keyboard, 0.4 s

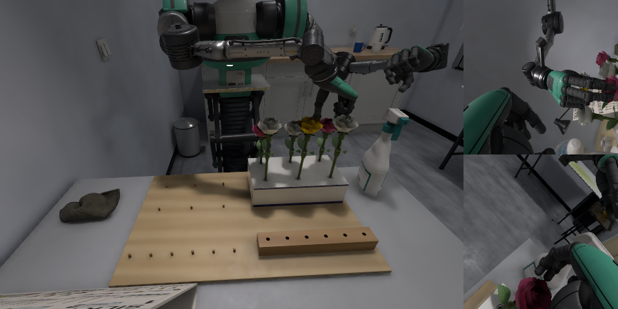R 273 259 576, 0 100 0, 96 0 29, 55, tips 14 12 124, 23 81 125, 6 82 126, -10 40 66, -21 39 59. L 433 164 577, -45 45 -77, 83 53 -17, 10, tips 15 -29 124, 15 -65 125, 6 -43 74, -10 -40 66, -22 -39 59. Base. Camera 1272, -1 54 84, 100 3 0

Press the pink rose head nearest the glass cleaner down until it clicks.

R> x10 thumb 1 5 0 index 0 -5 0 middle 1 -5 0 L> x1
